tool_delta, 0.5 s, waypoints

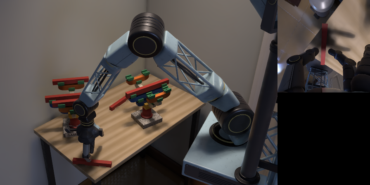R -207 1157 1210, 0 100 1, 12 -1 99, 29, tips 0 -28 176, 30 125 157, 0 25 178, -30 125 157. Camera 1226, 1 56 83, 100 -1 0

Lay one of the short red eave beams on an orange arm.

R500500540500500501501t500500500i500500500m500500500r500501500
